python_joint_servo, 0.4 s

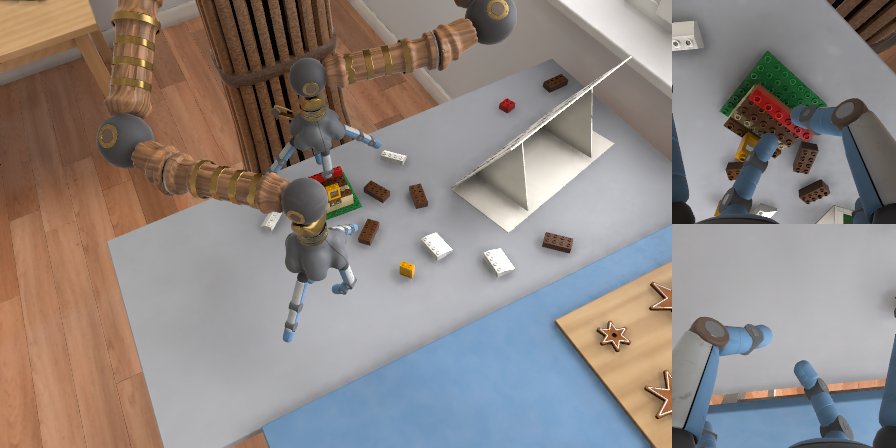R joints 42 56 -83 89 55 -95 5, 717 -208 124, 0 0 -100, 79 61 0, 41, tips 0 -31 179, 144 0 159, 0 30 178, -146 0 158. L joints 21 61 -110 120 55 -89 97, 393 -66 101, 0 0 -100, -99 12 0, 27, tips 0 24 179, 145 0 159, 0 -23 179, -146 0 158. Torso joints 425. Base. Camera 1342 -357 1197, -56 18 -81, 42 90 -9
right.servo_j([0.740, 0.977, -1.448, 1.548, 0.967, -1.653, 0.087])
right.gripper.move(0.041)
right.move_thumb(0.000, -0.031, 0.179)
right.move_index(0.144, 0.000, 0.159)
right.move_middle(0.000, 0.030, 0.178)
right.move_ring(-0.146, 0.000, 0.158)
left.servo_j([0.367, 1.070, -1.912, 2.090, 0.968, -1.555, 1.695])
left.gripper.move(0.027)
left.move_thumb(0.000, 0.024, 0.179)
left.move_index(0.145, 0.000, 0.159)
left.move_middle(0.000, -0.023, 0.179)
left.move_ring(-0.146, 0.000, 0.158)
torso.move(0.425)
base.move(0.000, 0.000, 0.000)

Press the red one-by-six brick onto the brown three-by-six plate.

right.servo_j([0.740, 0.976, -1.449, 1.547, 0.966, -1.652, 0.086])
right.move_index(0.147, 0.000, 0.157)
right.move_middle(0.000, 0.029, 0.178)
left.servo_j([0.330, 1.168, -1.938, 2.081, 1.035, -1.475, 1.304])
left.gripper.move(0.030)
left.move_thumb(0.000, 0.025, 0.179)
left.move_index(0.147, 0.000, 0.156)
left.move_middle(0.000, -0.025, 0.179)
